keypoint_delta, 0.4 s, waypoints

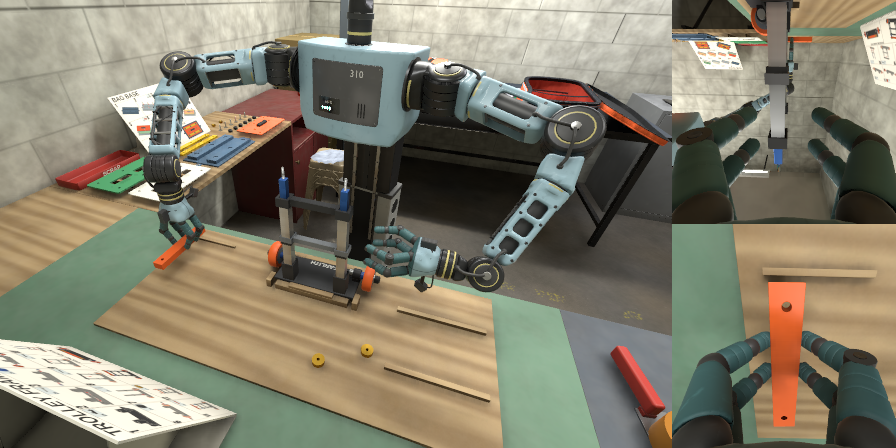R -415 580 716, 0 100 -1, 96 0 -29, 22, tips 18 -17 130, 19 21 130, -19 20 131, -19 -18 131. L 96 443 538, -93 0 36, -36 0 -93, 51, tips 19 34 131, 19 -34 131, -19 -34 131, -19 34 131. Base. Camera 652, 1 58 81, 100 -3 0

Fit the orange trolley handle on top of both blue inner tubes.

R499321498515501487489500515t500515494i500477490m500476489r500523490 L500500500499500496502500505t500500500i500500500m500500500r500500500 B500500500
